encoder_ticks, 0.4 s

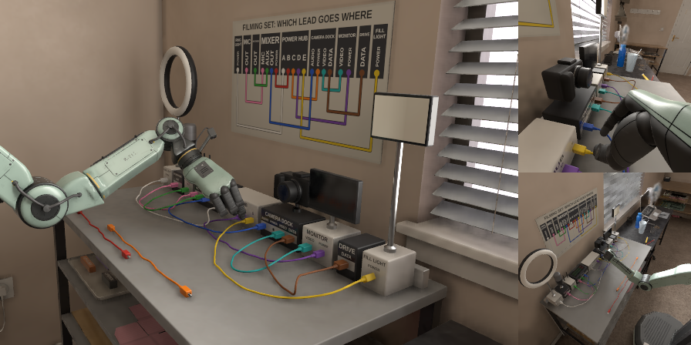R joints -12 35 84 -41 -94 97, 786 8 867, 50 3 -87, 6 -100 0, 6, tips 20 38 148, 21 75 150, 8 52 85, -13 49 78. Torso joints 524. Base. Camera 332 -1006 1217, 44 87 -22, 89 -45 3
1908,2442,3005,1578,982,3148,6,20,38,148,21,75,150,8,52,85,-13,49,78,524,0,0,2048

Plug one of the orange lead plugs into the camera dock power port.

1973,2401,3120,1665,959,2898,5,20,38,148,21,74,150,7,52,89,-13,49,79,524,0,0,2048
